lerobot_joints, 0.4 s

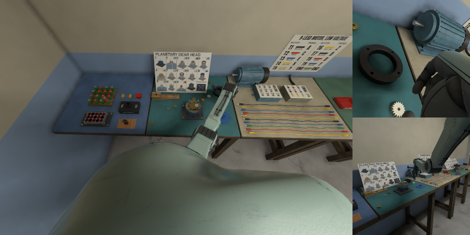R joints 50 37 60 -8 -59 13, 554 -579 935, 1 -2 -100, 48 -88 3, 20, tips 22 29 129, 22 84 130, 8 53 90, -14 48 80. Torso joints 748. Base. Camera 94 -24 1712, 48 -17 -86, -33 -94 0
{"j1.pos": 50.2, "j2.pos": 36.9, "j3.pos": 59.8, "j4.pos": -8.1, "j5.pos": -58.9, "j6.pos": 12.9, "grip.pos": 18, "thumb_x.pos": 22.0, "thumb_y.pos": 29.0, "thumb_z.pos": 128.6, "index_x.pos": 22.5, "index_y.pos": 84.0, "index_z.pos": 130.4, "middle_x.pos": 7.9, "middle_y.pos": 52.6, "middle_z.pos": 89.5, "ring_x.pos": -13.6, "ring_y.pos": 48.2, "ring_z.pos": 79.5, "t1.pos": 747.8, "forward.pos": 0.0, "left.pos": 0.0, "turn_left.pos": 0.0}

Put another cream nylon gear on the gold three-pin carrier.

{"j1.pos": 50.7, "j2.pos": 38.0, "j3.pos": 56.4, "j4.pos": -7.9, "j5.pos": -56.1, "j6.pos": 12.3, "grip.pos": 18, "thumb_x.pos": 22.0, "thumb_y.pos": 28.8, "thumb_z.pos": 128.7, "index_x.pos": 22.3, "index_y.pos": 84.0, "index_z.pos": 130.4, "middle_x.pos": 7.9, "middle_y.pos": 52.6, "middle_z.pos": 89.6, "ring_x.pos": -13.6, "ring_y.pos": 48.2, "ring_z.pos": 79.6, "t1.pos": 747.8, "forward.pos": 0.0, "left.pos": 0.0, "turn_left.pos": 0.0}
